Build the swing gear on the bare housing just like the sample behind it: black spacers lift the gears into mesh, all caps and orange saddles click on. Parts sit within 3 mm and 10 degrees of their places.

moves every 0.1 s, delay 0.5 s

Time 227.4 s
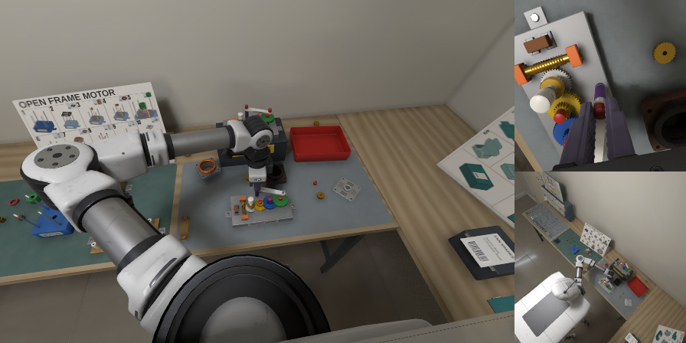C552 R498647348500600500495500600012e424569300 E491552

R500501500
R500499500
R500497500
hold
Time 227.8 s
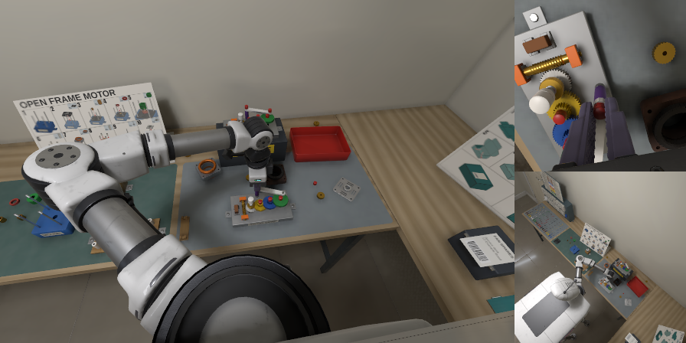C552 R498648348500600500495500600012e424569301 E491552

hold
R500498500501500500510
R500500500501500500507
hold
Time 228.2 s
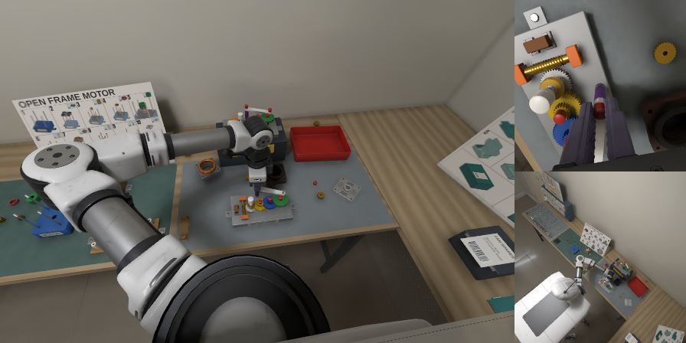C552 R498647347500600500495500600012e424569300 E491552

R500498500
R500487500
R504476501500502500500
R519471505500510500500
R535476510499519500500
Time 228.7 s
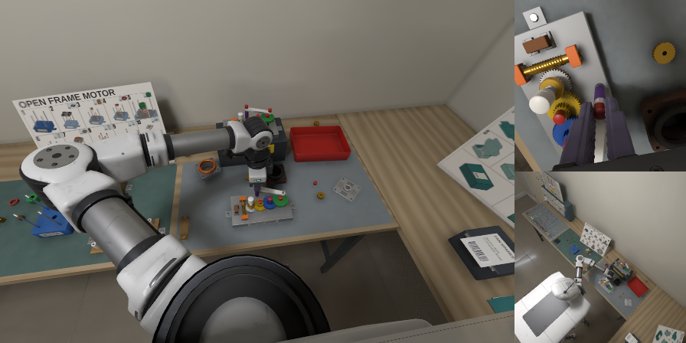C552 R498647348500600501495499600013e424569300 E491552

R547490514499528500500
R550504514500534500505
R549514513500537500500
R546517513500538500506
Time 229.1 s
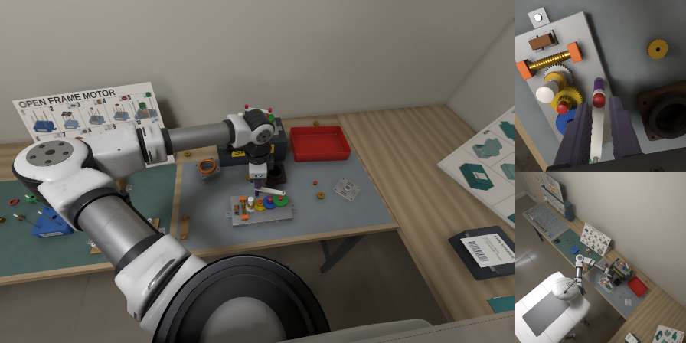C552 R499641348500600501497499600019e424566300 E491552

R545518514500538499500
R546519514501537499500
R548521514501537499500e543520525
R550522514501535500500
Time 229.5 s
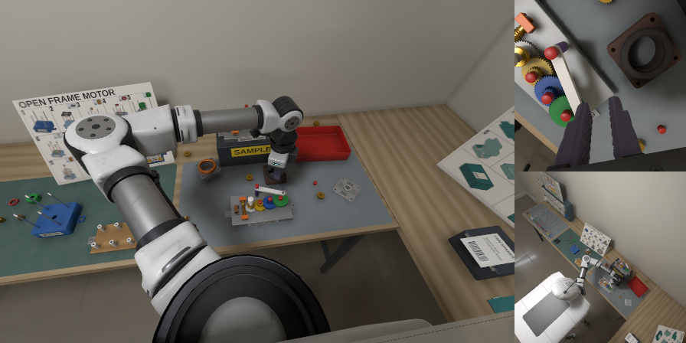C552 R518638353500600500536500593019e435565313 E491552

R543523512500527500500
R531521509501517500500
R517516505501508499500
R507510503501503499500
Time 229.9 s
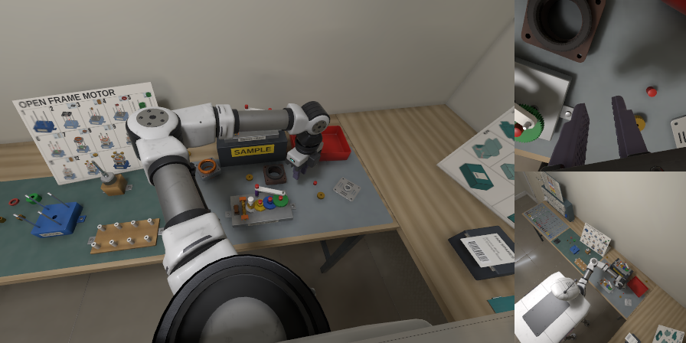C552 R536646359500600500578500562025e451570325 E491552

R502505501
hold
hold
hold
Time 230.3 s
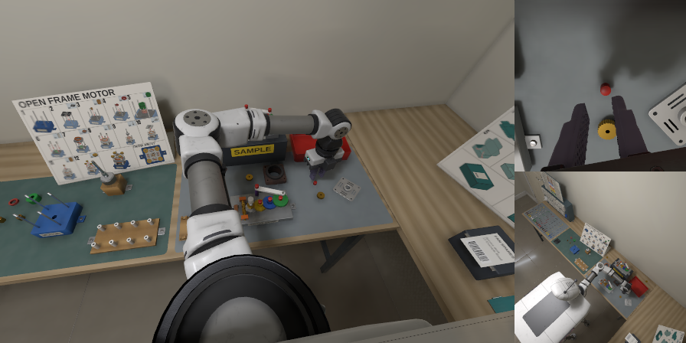C552 R551654363499600500595501532025e468577333 E491552

R498511500
R498522501
R498525501
R499518501
R500509500
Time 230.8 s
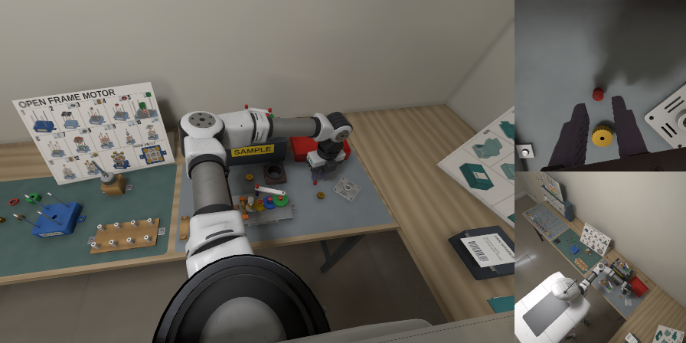C552 R553656364500600500595500531025e469579334 E491552

hold
hold
R500500500500500500475
hold
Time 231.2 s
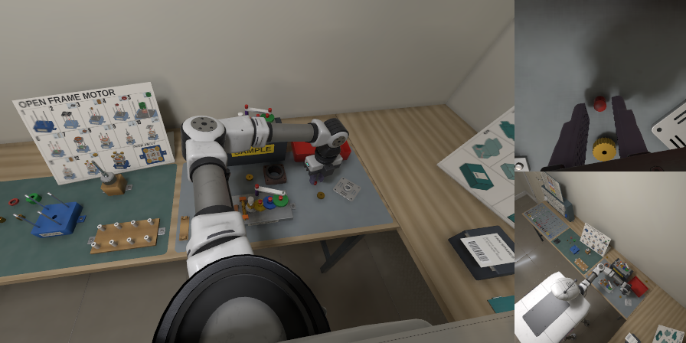C552 R552663364500600500595500531025e470582334 E491552

hold
hold
hold
hold
hold
